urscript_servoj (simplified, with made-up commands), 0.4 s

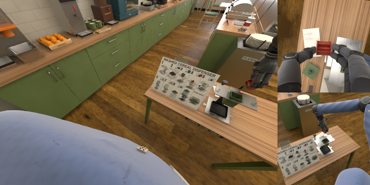R joints 120 26 -130 85 -77 14 -46, 905 -308 252, 10 -28 -95, -99 -15 -6, 42, tips 0 -33 176, 15 32 178, -15 32 178. Torso joints 636. Base. Camera 119 39 686, 50 37 -78, 59 -81 -1
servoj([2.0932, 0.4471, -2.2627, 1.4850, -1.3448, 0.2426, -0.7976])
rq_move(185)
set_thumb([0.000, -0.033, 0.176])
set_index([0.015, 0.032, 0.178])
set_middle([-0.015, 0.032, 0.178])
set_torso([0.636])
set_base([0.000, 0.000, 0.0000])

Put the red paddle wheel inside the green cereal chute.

servoj([2.1692, 0.5924, -2.2051, 1.6856, -1.3058, 0.3760, -0.6351])
rq_move(210)
set_thumb([0.000, -0.022, 0.173])
set_index([0.015, 0.023, 0.176])
set_middle([-0.015, 0.022, 0.176])
set_torso([0.635])
